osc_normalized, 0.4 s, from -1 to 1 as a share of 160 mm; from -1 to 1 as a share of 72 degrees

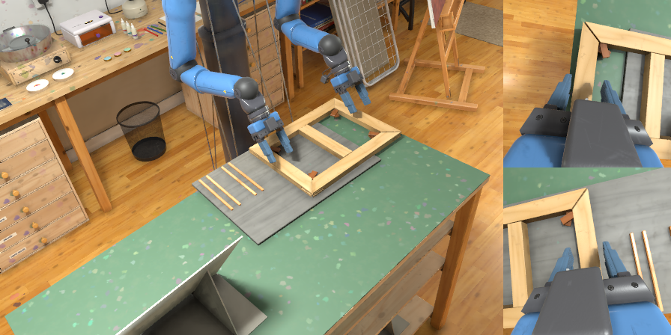R 433 -174 73, 62 3 -79, 5 -100 0, 58. L 415 182 73, 62 3 -78, 4 -100 0, 58. Base. Camera 1387 -829 1028, -66 38 -65, 58 81 -11

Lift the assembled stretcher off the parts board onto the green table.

[0.053, 0.007, -0.163, 0.000, 0.000, 0.000, -0.23, 0.050, 0.018, -0.163, 0.001, 0.000, 0.008, -0.23, 0.000, 0.000, 0.000]
